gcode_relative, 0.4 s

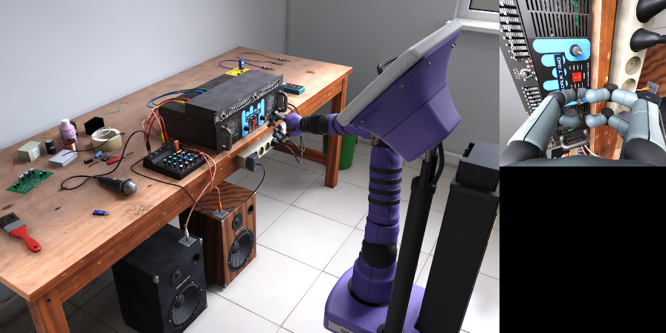R 620 -246 808, 96 0 -27, -27 0 -96, 0, tips 0 0 147, 18 11 108, -18 11 108, -18 -11 109. Camera -245 1186 1613, 48 -71 -51, -83 -55 -1

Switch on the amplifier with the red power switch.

G91 G1 X41.8 Y0.1 Z-0.5
